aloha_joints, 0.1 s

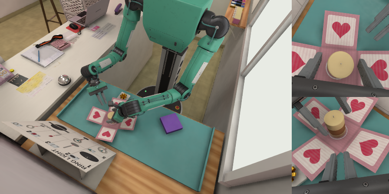R joints 13 13 -6 103 -130 85 -49, 583 -155 75, 30 63 -72, 90 -43 0, 14. L joints 27 -2 -25 84 39 -81 134, 627 -61 69, 17 -62 -76, -97 -26 0, 74. Torso joints 765. Base. Camera 924 301 900, -52 -26 -82, -52 85 6
[0.472, -0.040, -0.435, 1.461, 0.677, -1.410, 2.344, 0.67, 0.218, 0.224, -0.108, 1.791, -2.268, 1.488, -0.862, 0.13, 0.765, 0.000, 0.000, 0.000]

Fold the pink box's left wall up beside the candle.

[0.510, -0.036, -0.411, 1.514, 0.687, -1.495, 2.392, 0.67, 0.219, 0.224, -0.108, 1.791, -2.268, 1.488, -0.863, 0.13, 0.765, 0.000, 0.000, 0.000]
